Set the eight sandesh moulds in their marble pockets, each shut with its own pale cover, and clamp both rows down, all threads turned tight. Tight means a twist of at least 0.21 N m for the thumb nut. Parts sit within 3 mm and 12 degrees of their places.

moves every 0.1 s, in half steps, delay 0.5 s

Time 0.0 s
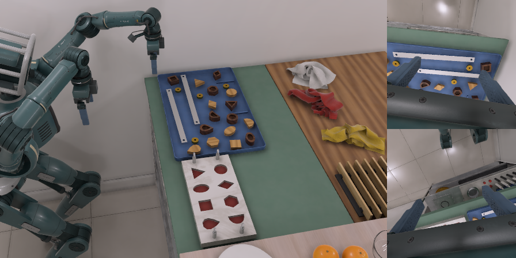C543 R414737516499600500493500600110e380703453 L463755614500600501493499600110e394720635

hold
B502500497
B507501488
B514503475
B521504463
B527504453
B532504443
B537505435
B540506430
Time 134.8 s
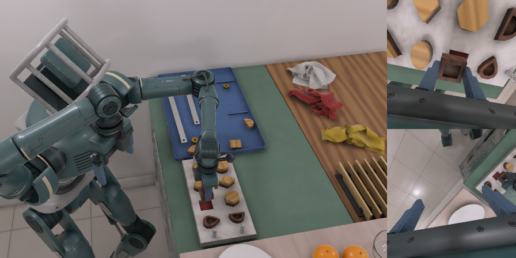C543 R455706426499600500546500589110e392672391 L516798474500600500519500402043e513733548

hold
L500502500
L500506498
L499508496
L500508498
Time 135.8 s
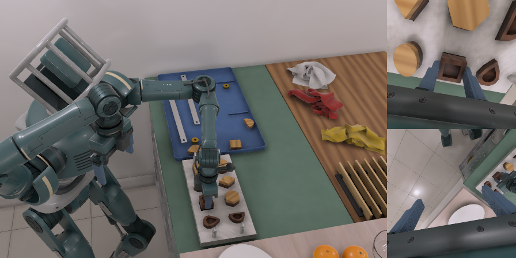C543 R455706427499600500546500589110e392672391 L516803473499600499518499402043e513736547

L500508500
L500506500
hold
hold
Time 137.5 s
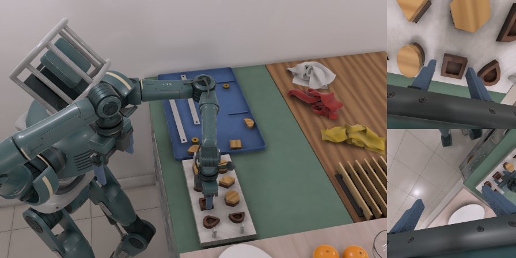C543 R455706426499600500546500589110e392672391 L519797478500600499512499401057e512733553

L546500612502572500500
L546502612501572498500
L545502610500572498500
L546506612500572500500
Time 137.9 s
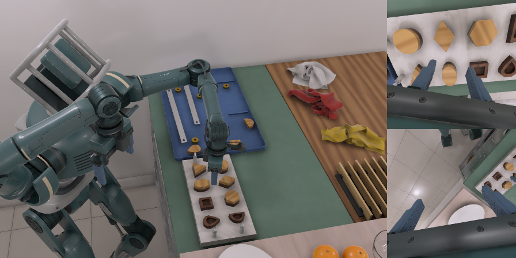C543 R455706427499600500546500589110e392672391 L526790497500600499473499404057e506730572

L545516610500572500500e461500542
L541530601500570498500
L535544584500564498500
L525554562500550500500
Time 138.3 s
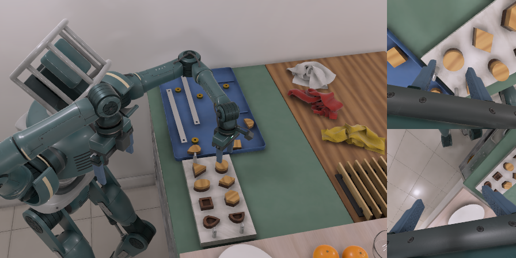C543 R455706427499600500546500589110e392672391 L536790522500600500428500431057e496732588

L514550534500530500500
L505536513501514498500
L503518503
hold
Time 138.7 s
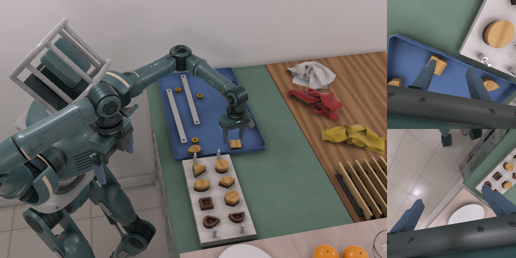C543 R455706427499600500546500589110e392672391 L545795545500600499403500476057e489733595

hold
hold
hold
hold
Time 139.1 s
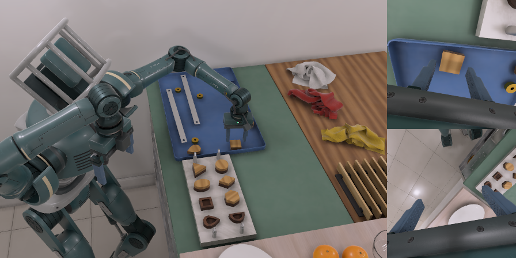C543 R455706427499600500546500589110e392672391 L548804551500600500400500496057e489734595

L500500498
hold
L500500498
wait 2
L498514500
L498526500500500502500
L500528500
L500522500
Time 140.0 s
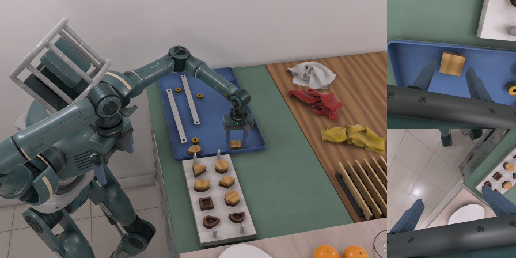C543 R455706427499600500546500589110e392672391 L548804551501600500400501496057e489735595

L500514500
hold
hold
hold
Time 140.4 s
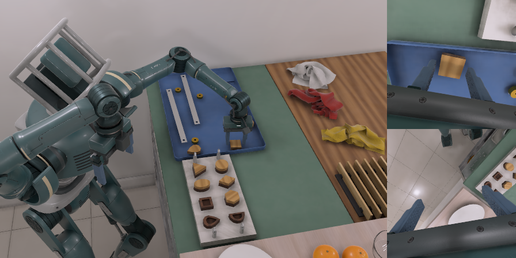C543 R455706427499600500546500589110e392672391 L548809551500600500400500496057e490735595

L498500500500500500476
hold
hold
hold
hold
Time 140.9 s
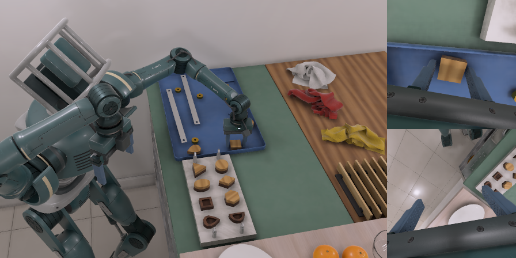C543 R455706427499600500546500589110e392672391 L548810551500600500400500496057e490736594

hold
L500486500
L499462496
L494436483
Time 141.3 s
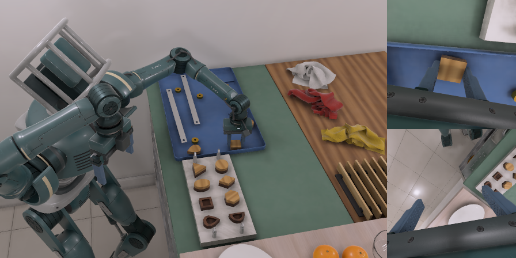C543 R455706427499600500546500589110e392672391 L547810551500600500400500496043e490736594

L484416461500498500500
L474416434500496500500
L464434410500494502500
L458458395500494502500e534482461
L454478388500494500500
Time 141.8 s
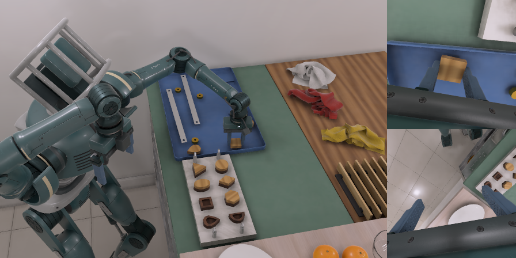C543 R455706427499600500546500589110e392672391 L547805551500600500400500496043e489734595

L454492386500494500500
L451498384500494500500
L454500386
L453502384498496500500e544490417
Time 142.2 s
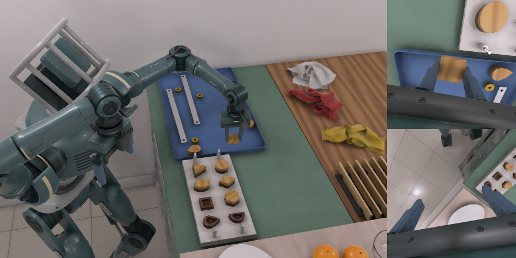C543 R455706427499600500546500589110e392672391 L540789532500600500400500492043e494731590

L453504384498494500500
L453508384500492500500
L456522393500494500500
L463534406500496500500
